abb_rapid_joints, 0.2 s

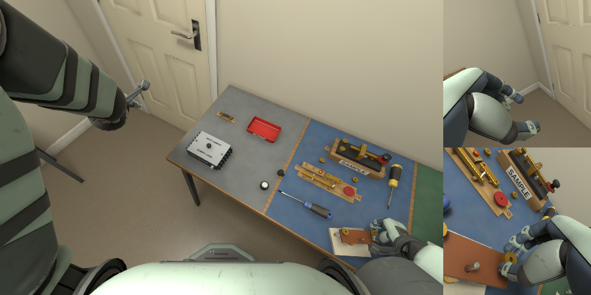R joints 131 63 -58 126 -57 34 -71, 219 -478 83, 1 1 -100, 89 -45 0, 12, tips 13 26 104, 20 50 105, 5 52 105, -8 36 47. L joints 151 -7 -1 127 20 27 70, 540 262 330, 53 -19 -83, -56 -81 -18, 18, tips 13 -18 105, 13 -61 106, 6 -37 62, -9 -34 55. Torso joints 830. Base. Head 0 58. Camera 122 -2 747, 53 0 -85, 0 -100 0
T_ROB_R: MoveAbsJ [131.3,63.0,-58.4,125.9,-56.9,33.7,-70.6], vmax, fine, tool0;
T_ROB_R: g_MoveTo 11.6;
T_ROB_R: Set_thumb [12.5,26.5,104.2];
T_ROB_R: Set_index [20.1,49.5,105.2];
T_ROB_R: Set_middle [4.7,51.9,105.5];
T_ROB_R: Set_ring [-8.3,36.0,47.3];
T_ROB_L: MoveAbsJ [150.8,-6.5,-0.7,127.1,20.3,26.6,69.7], vmax, fine, tool0;
T_ROB_L: g_MoveTo 17.9;
T_ROB_L: Set_thumb [12.8,-18.3,104.5];
T_ROB_L: Set_index [12.6,-60.6,105.5];
T_ROB_L: Set_middle [5.5,-36.9,61.9];
T_ROB_L: Set_ring [-8.5,-33.9,55.3];
Set_torso [830.2];
Set_base [0.0,0.0,0.0];
Set_head [0.0,58.1];

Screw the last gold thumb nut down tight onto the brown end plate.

T_ROB_R: MoveAbsJ [132.3,61.4,-52.8,130.6,-45.0,49.0,-51.4], vmax, fine, tool0;
T_ROB_R: g_MoveTo 0.0;
T_ROB_R: Set_thumb [13.2,37.4,101.3];
T_ROB_R: Set_index [19.0,43.9,103.5];
T_ROB_R: Set_middle [4.7,44.9,102.5];
T_ROB_R: Set_ring [-8.3,35.3,48.1];
T_ROB_L: g_MoveTo 18.0;
T_ROB_L: Set_thumb [12.6,-18.5,104.7];
T_ROB_L: Set_index [12.3,-61.1,105.4];
T_ROB_L: Set_middle [5.5,-37.0,62.1];
T_ROB_L: Set_ring [-8.5,-33.9,55.4];
Set_base [-0.1,0.0,0.0];
Set_head [-0.1,57.9];
